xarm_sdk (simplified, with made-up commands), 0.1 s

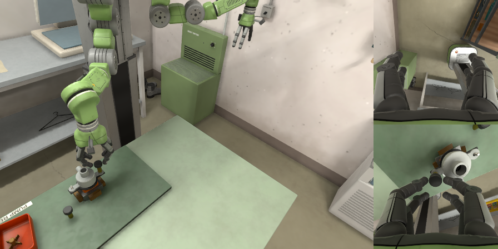R 288 -477 123, -1 0 -100, -62 -79 0, 29, tips 19 -22 147, 18 23 147, -18 23 146, -18 -23 146. L 418 474 287, 0 0 -100, 0 -100 0, 126, tips 18 74 147, 18 -74 147, -18 -74 147, -18 74 147. Base. Camera 775 -781 745, -35 67 -65, 85 52 8
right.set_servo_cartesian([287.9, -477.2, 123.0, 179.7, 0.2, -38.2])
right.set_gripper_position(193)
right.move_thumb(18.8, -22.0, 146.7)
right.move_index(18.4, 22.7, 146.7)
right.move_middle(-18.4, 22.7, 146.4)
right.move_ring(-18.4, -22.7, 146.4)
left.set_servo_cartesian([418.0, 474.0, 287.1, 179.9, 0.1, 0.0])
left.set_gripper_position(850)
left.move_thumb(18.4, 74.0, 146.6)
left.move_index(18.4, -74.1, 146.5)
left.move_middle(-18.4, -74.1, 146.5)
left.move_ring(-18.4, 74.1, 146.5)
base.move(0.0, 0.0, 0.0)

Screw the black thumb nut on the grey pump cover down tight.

right.set_servo_cartesian([288.5, -476.9, 122.5, 179.8, 0.0, -40.5])
right.set_gripper_position(152)
right.move_thumb(18.8, -18.2, 145.7)
right.move_index(18.4, 16.9, 145.2)
right.move_middle(-18.4, 16.9, 145.0)
right.move_ring(-18.4, -16.9, 144.9)
base.move(0.0, -0.1, 0.0)
